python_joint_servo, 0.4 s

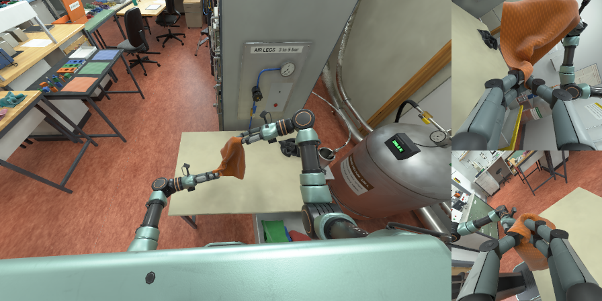R joints 19 10 97 72 -97 57, 517 -86 1174, 8 88 -47, 83 -32 -45, 0, tips 0 -8 145, 12 4 148, -12 0 146. L joints -2 2 77 96 -79 45, 435 26 1033, 21 -98 1, -47 -9 88, 0, tips 0 6 146, 12 -3 147, -12 -2 147. Torso joints 916. Base. Head -3 55. Camera 125 -4 1666, 57 -3 -82, -5 -100 0
right.servo_j([0.325, 0.173, 1.698, 1.260, -1.687, 0.989])
right.gripper.move(0.000)
right.move_thumb(0.000, -0.008, 0.145)
right.move_index(0.012, 0.004, 0.148)
right.move_middle(-0.012, 0.000, 0.146)
left.servo_j([-0.039, 0.041, 1.338, 1.683, -1.379, 0.788])
left.gripper.move(0.000)
left.move_thumb(0.000, 0.006, 0.146)
left.move_index(0.012, -0.003, 0.147)
left.move_middle(-0.012, -0.002, 0.147)
torso.move(0.916)
base.move(0.000, 0.000, 0.000)
head.move(-0.051, 0.960)

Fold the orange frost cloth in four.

right.servo_j([0.322, 0.204, 1.640, 1.291, -1.672, 0.851])
right.move_thumb(0.000, 0.016, 0.131)
right.move_index(0.012, -0.019, 0.135)
right.move_middle(-0.012, -0.016, 0.137)
left.servo_j([-0.014, 0.062, 1.396, 1.624, -1.431, 1.178])
left.move_thumb(0.000, -0.020, 0.130)
left.move_index(0.012, 0.018, 0.136)
left.move_middle(-0.012, 0.019, 0.136)
base.move(0.000, 0.000, -0.001)
head.move(-0.053, 0.961)
